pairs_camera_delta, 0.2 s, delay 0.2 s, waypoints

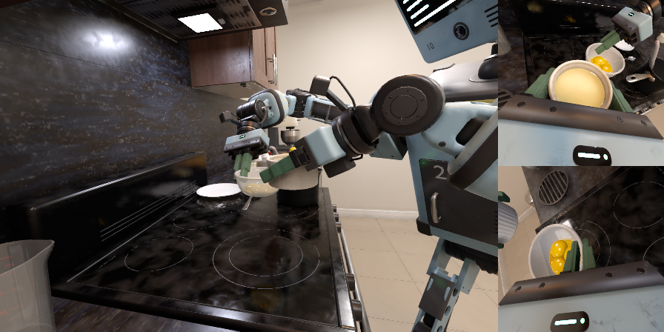R -21 27 585, -15 85 -51, -84 16 51, 7. L 64 6 432, -63 39 67, 67 -18 72, 89. Camera 304, -5 -98 -19

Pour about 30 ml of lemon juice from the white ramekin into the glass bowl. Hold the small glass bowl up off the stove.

R: position x=+49 y=-4 z=-32 rotation rx=-0.8 ry=-7.3 rz=-1.6 grip=-7 | L: position x=+40 y=-32 z=+40 rotation rx=+0.5 ry=+5.8 rz=+1.2 grip=-10
